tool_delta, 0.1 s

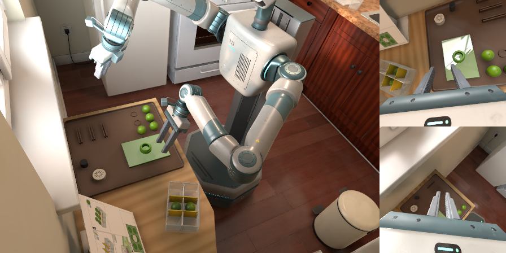R -254 677 814, -37 90 22, 50 -1 86, 17. L -13 943 701, -37 88 -31, -40 15 90, 53. Base. Camera 1041, 8 75 65, 99 -11 0

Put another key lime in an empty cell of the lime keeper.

R500500500 L507570495502500506500 B500500500
